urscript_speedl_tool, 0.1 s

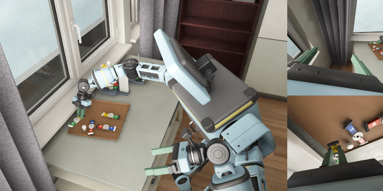R -395 1076 1186, -17 94 -30, 86 0 -50, 17. L 30 666 520, -94 33 8, 20 34 92, 110. Base. Camera 1140, 0 61 79, 100 0 0

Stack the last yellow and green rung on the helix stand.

speedl(in_tool([0.010, 0.010, -0.220, -0.18, 0.01, -0.54]), a=5) # right
rq_move(255) # right
speedl(in_tool([0.000, 0.000, 0.000, 0.00, 0.00, 0.00]), a=5) # left
rq_move(0) # left
set_base([0.000, 0.000, 0.00])
